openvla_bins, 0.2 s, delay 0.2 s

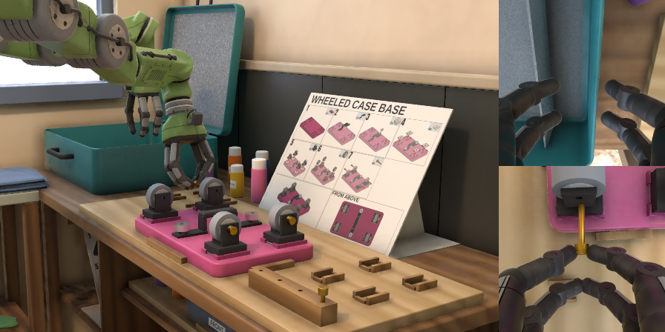R -121 36 1504, 18 98 -12, -86 9 -51, 8, tips 18 -11 146, 18 12 146, -18 5 144, -18 -5 144. L -270 -93 1811, 0 98 19, 53 16 -83, 43, tips 18 30 146, 18 -29 146, -18 -29 146, -18 29 146. Base. Camera 404, 0 -98 -19

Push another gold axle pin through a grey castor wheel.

129 129 127 128 128 128 0 128 128 128 128 128 128 128 128 128 128 128 128 128 128 128 128 128 128 87 128 128 128 128 128 128 128 128 128 128 128 128 128 128 128
